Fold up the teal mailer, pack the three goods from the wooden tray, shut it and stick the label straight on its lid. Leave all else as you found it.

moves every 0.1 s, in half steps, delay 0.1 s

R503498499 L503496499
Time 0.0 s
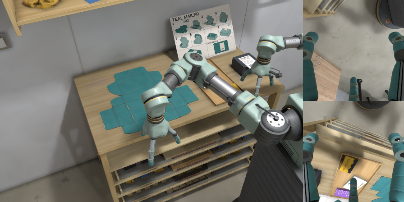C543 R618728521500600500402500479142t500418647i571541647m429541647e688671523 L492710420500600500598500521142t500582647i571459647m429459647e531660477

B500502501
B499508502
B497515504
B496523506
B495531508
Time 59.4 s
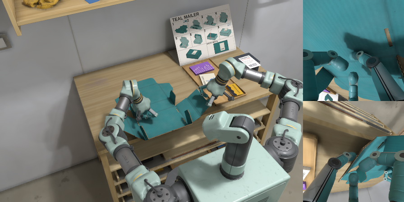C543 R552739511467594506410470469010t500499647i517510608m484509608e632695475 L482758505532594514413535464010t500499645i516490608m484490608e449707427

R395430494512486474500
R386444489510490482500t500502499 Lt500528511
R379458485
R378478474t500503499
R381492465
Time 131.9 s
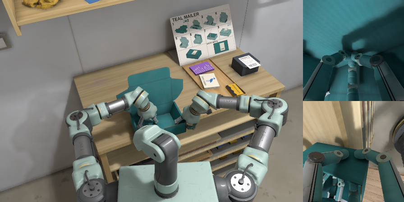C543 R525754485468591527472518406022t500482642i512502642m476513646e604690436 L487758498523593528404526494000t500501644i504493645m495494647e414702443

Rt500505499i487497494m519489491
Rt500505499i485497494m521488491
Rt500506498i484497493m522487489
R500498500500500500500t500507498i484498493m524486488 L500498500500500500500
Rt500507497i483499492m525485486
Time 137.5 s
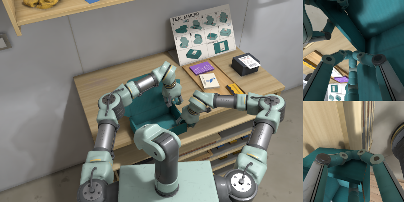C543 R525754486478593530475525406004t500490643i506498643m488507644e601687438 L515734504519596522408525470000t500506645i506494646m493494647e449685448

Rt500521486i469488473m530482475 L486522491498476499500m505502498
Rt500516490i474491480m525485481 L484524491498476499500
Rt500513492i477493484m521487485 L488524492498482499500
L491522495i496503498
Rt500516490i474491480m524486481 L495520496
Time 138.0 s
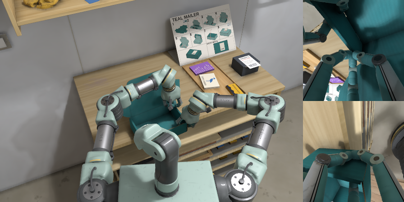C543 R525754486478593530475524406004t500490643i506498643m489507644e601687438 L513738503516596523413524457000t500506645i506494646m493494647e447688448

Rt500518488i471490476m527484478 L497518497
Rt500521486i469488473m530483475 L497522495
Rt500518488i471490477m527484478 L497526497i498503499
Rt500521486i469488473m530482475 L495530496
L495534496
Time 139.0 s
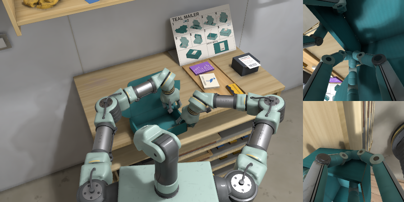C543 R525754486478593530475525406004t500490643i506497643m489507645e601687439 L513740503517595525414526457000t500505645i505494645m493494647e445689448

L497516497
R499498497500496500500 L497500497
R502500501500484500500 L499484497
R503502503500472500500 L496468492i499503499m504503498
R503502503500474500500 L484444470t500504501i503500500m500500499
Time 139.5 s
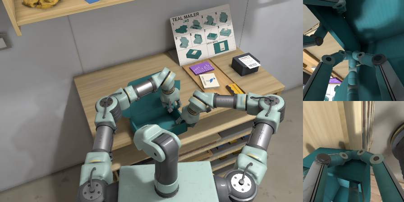C543 R525754486477593529479525405004t500490643i506497643m489507645e601687438 L512740503516596523414525456000t500506645i506494646m493494647e446688448

L469426440t500513501i510495501m492495500
R499498497500492500500 L450426413t500518501i515492501m487492500
Rt500519488i471490476m527482477 L436436396t500515501i513493501m487493501
R497498497500498500500t500513492i476493483m520485484 L430450390i508496500m492496500
Rt500513493i477493484 L428458387t500502500i503499500
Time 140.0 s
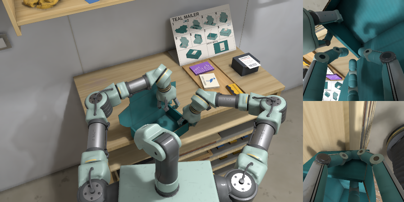C543 R526754487474593527488525404004t500490643i506497643m490508645e602687438 L505727490516596524413525457030t500523646i520487647m482488647e430680446

Rt500515491i475492482m522484482 L429462385m499500500
R499498502t500518489i472491478m525483479 L427464387i500501500
R503498518500502500500t500520487i470489475m528481476 L419468391498504499500i499501500m500501500
R508498536t500517489i472491478m525483479 L408470400498508499500
R512500554500506500500t500516490i473491480m524483481 L395478413499514502500t500499501i499501500
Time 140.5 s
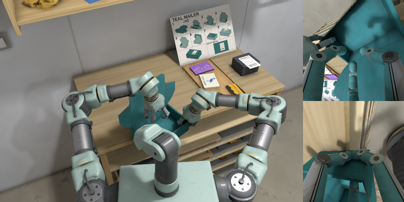C543 R526754488474593527488525404004t500490643i506497643m490508644e602687438 L491720468516596524413525457032t500524646i521488647m480487647e411676440

R517500566500506500500t500517489i472491478m524482479 L384484428499518502500
R518500577500508500500t500520487i469489475m527480476 L378492441499524502500t500499500
R520502584500508500500t500521486i468489472m528479474 L373496450498526499500
R522502589500508500500 L370498455498530499500
R524502591501510498500 L369498457498530499500
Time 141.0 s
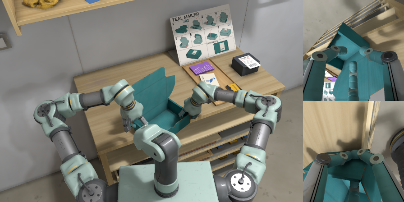C543 R529754502474593528484524404004t500490643i507497643m491508644e597689441 L468718455519596521408525470031t500523647i520488647m480488647e387678426

R525502594501510498500 L370498459499530502500
R523502593501510498500 L370498459499530502500
R525502594502510501500i467489472m527479475 L370498459499530502500
R524502591502510501500 L377498459500528500500
R523502587502508501500 L411498470500520500500
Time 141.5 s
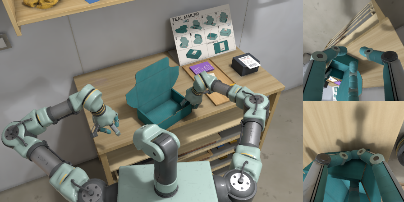C543 R533754519477593529479524405004t500490643i507497643m491508644e588690445 L444718448523596517404525488031t500523647i520488647m480488647e370681409

R521502580500508500500m527478475
R519502573500508500500 L483498493
R518502562 L499498497499502502500
R512502542
Rt500516490i473491480m522484483
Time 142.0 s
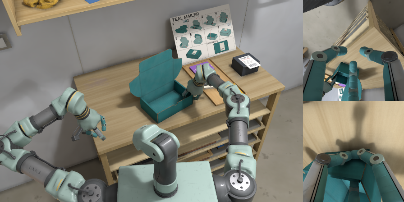C543 R537754537478593530474524406004t500490643i507497643m491508644e568694451 L433718444524596515403525496031t500523647i520488647m480488647e363683397

R505502506501502498500t500506497i490497494m508494495
Rt500499500i501500500m499500500
R503502497t500498500i502501500m498501500
Rt500497500i502502500m498501500
Rt500497500i503502500m497501500
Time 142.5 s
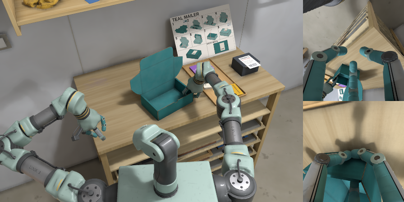C543 R538754539478593530473524407009t500487644i509497644m488510645e565695451 L432718444524596515403525496031t500523647i520488647m480488647e363683398

Rt500490502i512510502m490503501
Ri513514502m488504501
R502496494502500501500t500492502i510512502m490503501
R502496494t500496502m497501501
Rt500497501i502504501
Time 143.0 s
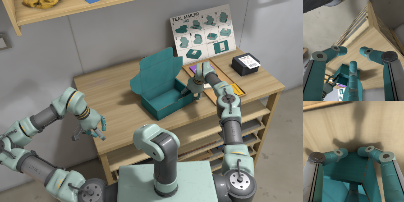C543 R538755539479593531473525407033t500477646i521510645m477514646e566695451 L433718444524596515403525496031t500523647i520488647m480488647e363683397

hold
R502492492
R506462489
R509430486499502502500t500495500i504503501m497502500
R512402476492514504500t500487500i511507500m489506500
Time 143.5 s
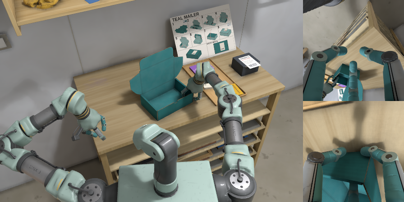C543 R538752539478593531473525407036t500474647i522513646m477513647e568692451 L433718444524596515403525496031t500523647i520488647m480488647e363683397

R515396465486526506500t500480500i518510500m482510500
R521412440482528503500t500475500i522513500m478513500
R529436415482522498500t500474500i524514500m476514500
R536458392483514495500t500481500
R543470375482508490500
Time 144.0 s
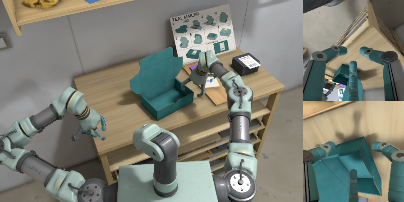C543 R541736529481595525460516410098t500442647i549528647m451528647e581679447 L432718444524596515403525496031t500523647i520488647m480488647e363683397

R547476364482504490500
R547480357483504488500
R547480356481504488500e585458443
R546480355481504488500e574460444
R547480357481502488500e569462442
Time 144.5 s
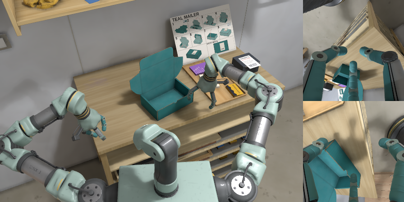C543 R551731502489598515457510410111t500436647i555532647m445532647e601671435 L433718444524596515403525496031t500523647i520488647m480488647e363683397

R547480357481502488500
R547480357481502488500
R547480357481502488500
R538484380484502491500
R525488422
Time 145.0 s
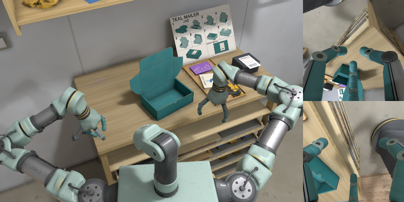C543 R559728477497600505456503410111t500436647i555532647m445532647e612666425 L433718444524596515403525496031t500523647i520488647m480488647e363683398

hold
hold
R501498496498500499500
hold
hold
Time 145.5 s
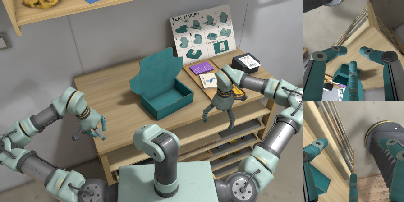C543 R562727467500600500455500410111t500436647i555532647m445532647e616665421 L433718444524596515403525496031t500523647i520488647m480488647e363683398

hold
hold
R501496498
R503496499 L503498499
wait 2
R501498496 L501496496
hold
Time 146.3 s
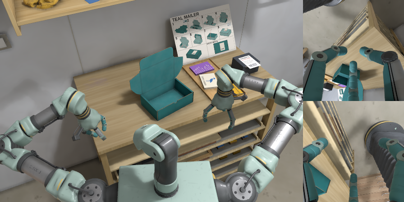C543 R563727467500600500455500410111t500436647i555532647m445532647e616665421 L433718444524596515403524496031t500523647i520488647m480488647e364683398

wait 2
L501498498 B502496503
B506489509
B511481516
B515473522
B519466527
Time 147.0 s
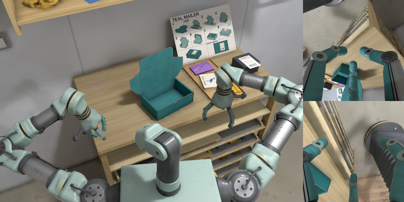C543 R563726472500600500459500409111t500436647i555532647m445532647e620665430 L435718445524596516403525493031t500523647i520488647m480488647e369683397

B523460532
B526455537
B529450542
B532446545
B534443547
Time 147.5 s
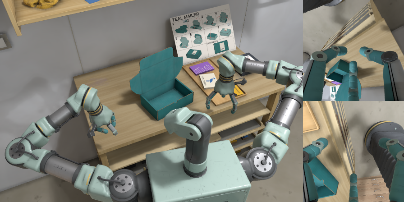C543 R569727493500600500470500405111t500436647i555532647m445532647e629665455 L444718450521596518405525482031t500523647i520488647m480488647e383683394

B535442549
B535440550
B536440550
B535441550
B534443548
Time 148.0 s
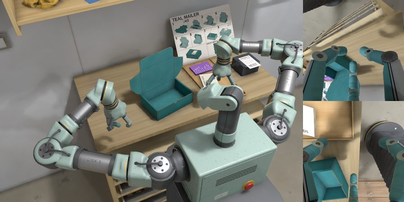C543 R572727528500600500490500401111t500436647i555532647m445532647e638665508 L458718461517596522411524463031t500523647i520488647m480488647e412683393

B532445545
B530449542
B527454539
B524460534
B520466528
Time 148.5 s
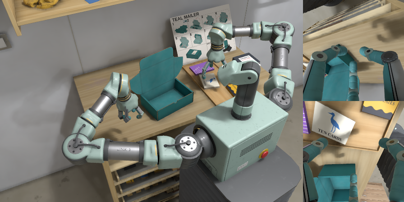C543 R569727554500600500505500400111t500436647i555532647m445532647e638665539 L467718471513596524417524450031t500523647i520488647m480488647e428683396

B515472523
B511479517
B507487510
hold
hold
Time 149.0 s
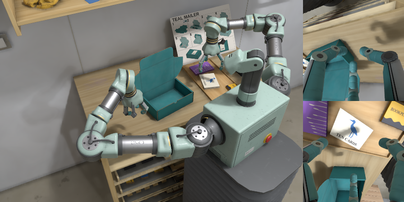C543 R566727568500600500513500401111t500436647i555532647m445532647e636665558 L471718477511596525421524443031t500523647i520488647m480488647e438683399

hold
hold
hold
hold
hold
